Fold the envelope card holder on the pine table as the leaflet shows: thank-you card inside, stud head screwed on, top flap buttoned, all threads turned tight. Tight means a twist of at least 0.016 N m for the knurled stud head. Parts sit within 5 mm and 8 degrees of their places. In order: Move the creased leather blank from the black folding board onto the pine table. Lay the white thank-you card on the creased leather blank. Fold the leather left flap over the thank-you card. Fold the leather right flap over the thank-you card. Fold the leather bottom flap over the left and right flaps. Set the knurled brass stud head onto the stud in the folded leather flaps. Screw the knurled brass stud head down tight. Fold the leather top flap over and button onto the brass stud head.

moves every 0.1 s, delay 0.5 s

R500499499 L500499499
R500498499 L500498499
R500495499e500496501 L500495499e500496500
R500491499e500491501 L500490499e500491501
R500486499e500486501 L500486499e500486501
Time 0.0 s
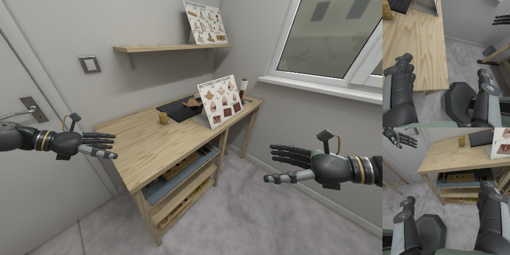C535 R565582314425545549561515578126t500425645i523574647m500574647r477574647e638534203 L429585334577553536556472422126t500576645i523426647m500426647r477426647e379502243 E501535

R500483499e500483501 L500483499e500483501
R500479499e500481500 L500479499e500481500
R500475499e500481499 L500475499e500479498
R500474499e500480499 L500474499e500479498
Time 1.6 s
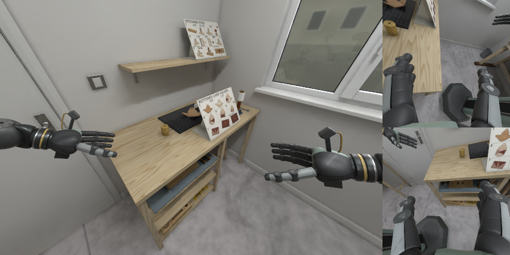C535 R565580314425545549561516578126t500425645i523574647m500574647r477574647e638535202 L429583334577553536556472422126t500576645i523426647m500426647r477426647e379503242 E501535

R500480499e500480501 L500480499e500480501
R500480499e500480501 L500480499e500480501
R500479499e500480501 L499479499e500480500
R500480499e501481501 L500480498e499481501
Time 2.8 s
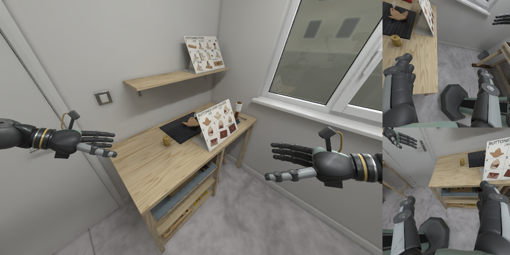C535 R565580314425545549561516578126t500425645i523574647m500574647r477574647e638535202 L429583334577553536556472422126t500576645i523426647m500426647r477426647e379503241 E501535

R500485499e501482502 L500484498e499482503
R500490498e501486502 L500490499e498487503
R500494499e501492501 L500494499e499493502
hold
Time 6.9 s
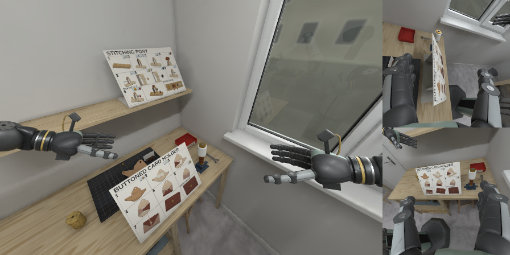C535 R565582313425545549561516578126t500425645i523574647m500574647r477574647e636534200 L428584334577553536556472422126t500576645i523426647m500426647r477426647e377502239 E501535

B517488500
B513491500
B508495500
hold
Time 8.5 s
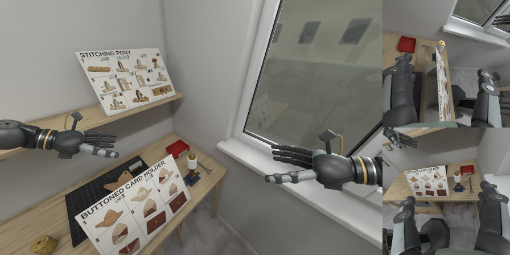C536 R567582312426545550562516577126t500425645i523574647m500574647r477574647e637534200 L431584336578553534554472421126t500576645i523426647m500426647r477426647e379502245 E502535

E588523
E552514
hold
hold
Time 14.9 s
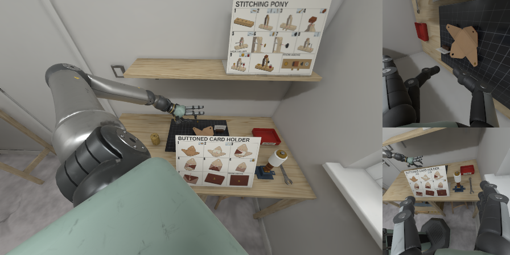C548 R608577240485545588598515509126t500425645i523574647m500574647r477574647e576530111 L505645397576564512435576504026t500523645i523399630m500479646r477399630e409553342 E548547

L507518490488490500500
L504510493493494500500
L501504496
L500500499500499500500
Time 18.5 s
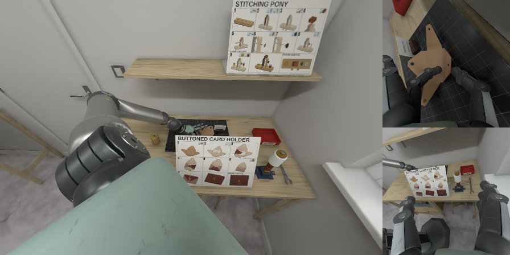C548 R608577240485545588598516509126t500425645i523574647m500574647r477574647e576530111 L515679388570571509450557435017t500519645i523399630m500484646r477399630e419577347 E548547

Lt500495500m500504500
Lt500495500m500505500
Lt500495500
Lt500498499i500499499m500505498r500499499
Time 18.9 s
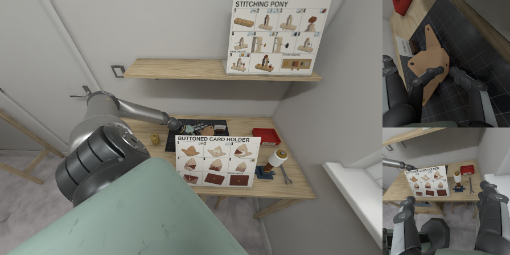C548 R608577240485545588598516509126t500425645i523574647m500574647r477574647e576530111 L515679388570571509450557435009t500515645i523399630m500488646r477399630e419577347 E548547

Lt500494497i500501501m500512494r500501501
Lt500489494i500505504m500518490r500505504
Li500507506m500518490r500507506
Lt500488494i500507506m500518491r500507506
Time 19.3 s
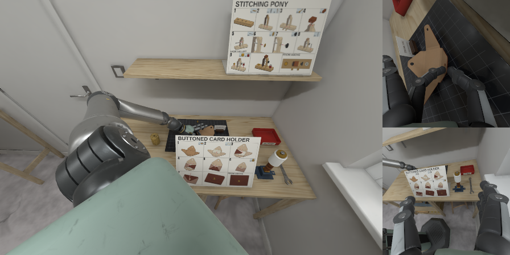C548 R608577240485545588598516509126t500425645i523574647m500574647r477574647e576530111 L515679388570571509450557435000t500510645i523399630m500492647r477399630e419577347 E548547

Li500506505r500506505
L500498500i500506504r500506504
hold
L500498500
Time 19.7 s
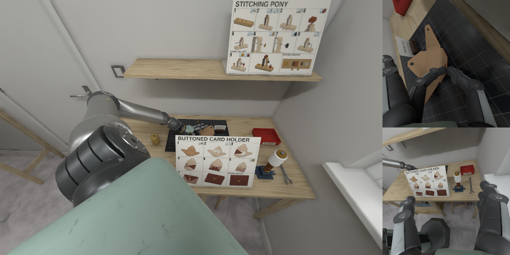C548 R608577240485545588598516509126t500425645i523574647m500574647r477574647e576530111 L515679388570571509450557435000t500509645i523400632m500494646r477400632e419577347 E548547

Li500504502r500504502
L500498500i500505503r500505503
hold
Li500505503r500505503
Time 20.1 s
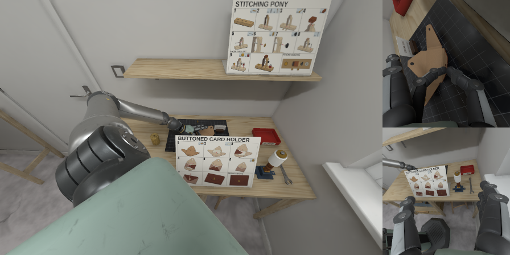C548 R608577240485545588598516509126t500425645i523574647m500574647r477574647e576530111 L515679388570571509450557435000t500508644i523410639m500494646r477410639e419577347 E548547

hold
hold
L498497499
L496494499
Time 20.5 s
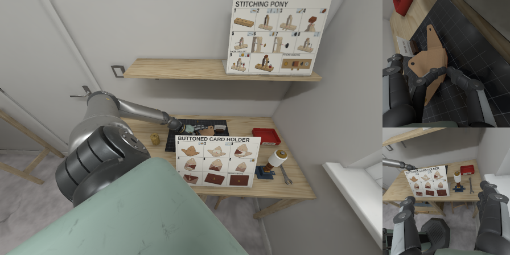C548 R608577240485545588598516509126t500425645i523574647m500574647r477574647e576530111 L515679388570571509450557435000t500508644i523413641m500494646r477413641e419577347 E548547

L494492499
L494490499
L494491500
L496494499
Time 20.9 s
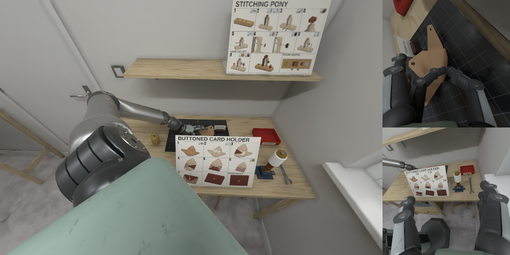C548 R608577240485545588598516509126t500425645i523574647m500574647r477574647e576530111 L515679388570571509450557435000t500508644i523418644m500494646r477418644e419577347 E548547

L498497499
L499498500
hold
L499499499
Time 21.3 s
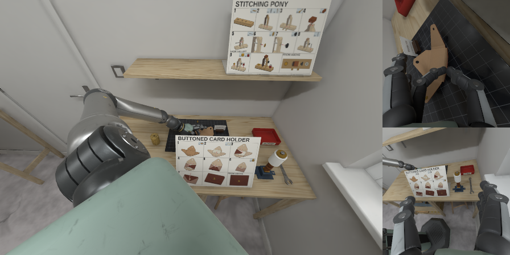C548 R608577240485545588598516509126t500425645i523574647m500574647r477574647e576530111 L513676388570571509450557435000t500508644i523418644m500494646r477418644e417574346 E548547

hold
hold
hold
L496499501
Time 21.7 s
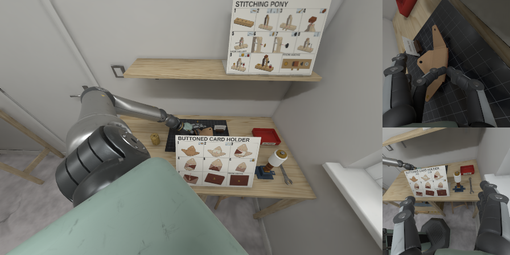C548 R608577240485545588598516509126t500425645i523574647m500574647r477574647e576530111 L512674388570571509450557435000t500508644i523418644m500494646r477418644e416572346 E548547

L493499503500501500500
L487499506500502500500
L480499509500503500500
L474499512500504500500
L471499512500505500500
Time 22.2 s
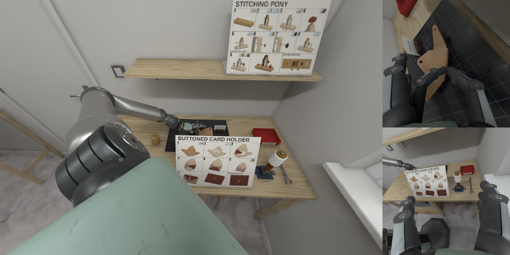C548 R608577240485545588598516509126t500425645i523574647m500574647r477574647e576530111 L512674388570571509450557435000t500508644i523418644m500494646r477418644e416572346 E548547

L468498511500504500500
L468498508500503500500
L468498503
L467498498
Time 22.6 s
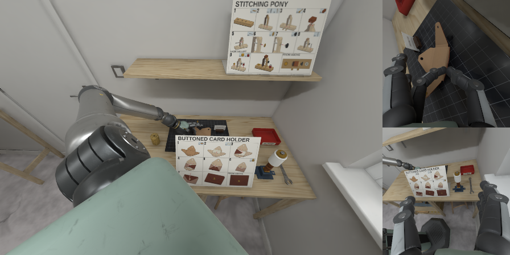C548 R608577240485545588598516509126t500425645i523574647m500574647r477574647e576530111 L504674393570571505447557438000t500508644i523418644m500494646r477418644e415570346 E548547

L470499488500497500500
L475499479500493500500
L480498472500492500500
L484498469501491500500
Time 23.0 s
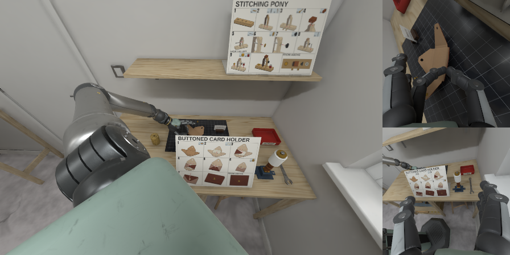C548 R608577240485545588598515509126t500425645i523574647m500574647r477574647e576530111 L492674396571571502444557440000t500508644i523418644m500494646r477418644e414568345 E548547

L487499467501490500500
L489499467500490500500
L489499467500490500500
L489499466500489500500
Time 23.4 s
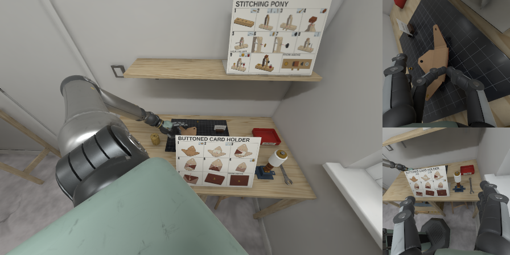C548 R608577240485545588598515509126t500425645i523574647m500574647r477574647e576530111 L480674391570571506448557436000t500508644i523418644m500494646r477418644e410561343 E548547

L489499466500489500500
L489499466500488499500
L489499468500488499500
L487500467500487500500
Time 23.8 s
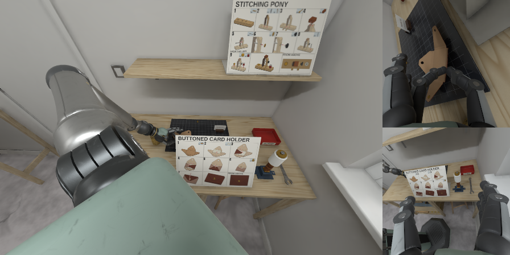C548 R608577240485545588598516509126t500425645i523574647m500574647r477574647e576530111 L473674375568571519459557429000t500508644i523418644m500494646r477418644e408551341 E548547

L486500468500485500500
L484500469500484500500
L482500470500482500500
L482499471501481500500
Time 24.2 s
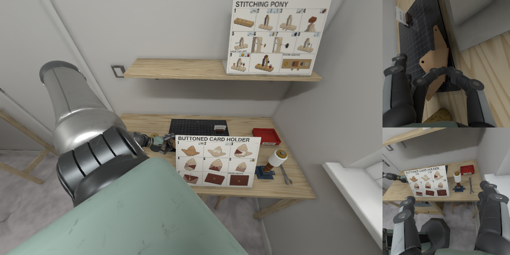C548 R608577240485545588598516509126t500425645i523574647m500574647r477574647e576530112 L469674363564571529472557423000t500508644i523418644m500494646r477418644e407549340 E548547

L482499473501480500500
L483500477500481500500
L486500484500484500500
L490500489500487500500
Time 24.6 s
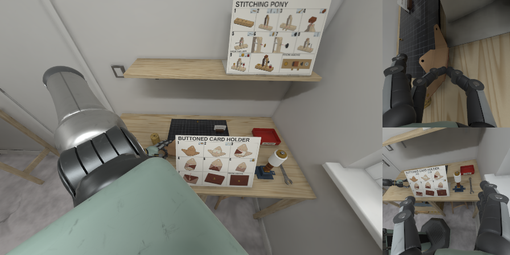C548 R608577240485545588598516509126t500425645i523574647m500574647r477574647e576530112 L461674348554571545493557418000t500508644i523418644m500494646r477418644e406555340 E548547

L491500491500488500500
L492500493501489500500e496517493
L494501496501492500500e492510490
L494500497500494500500e492504490
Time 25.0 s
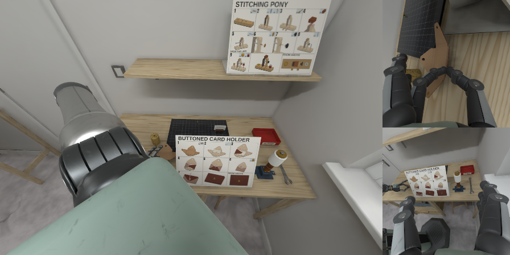C548 R608577240485545588598515509126t500425645i523574647m500574647r477574647e577530112 L454674340541571557514557419000t500508644i523418644m500494646r477418644e406564339 E548547

L494500498500494500500e490502488
L495500499500494500500e491503488
L494500499501494501500e491504489
L495500499501495500500e492504489
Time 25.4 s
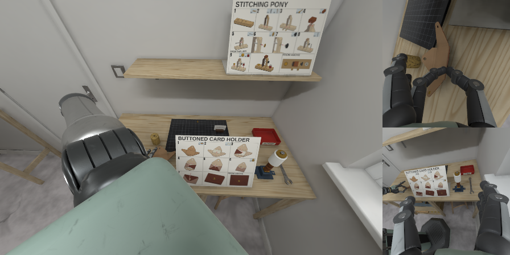C548 R608577240485545588598515509126t500425645i523574647m500574647r477574647e576530112 L450674336530571564528557423000t500508644i523418644m500494646r477418644e404574335 E548547

L492501499500493500500e491503487
L487503501500487500500e487506479
L483504502500482500500e485509474
L480506504500480500500e487510475
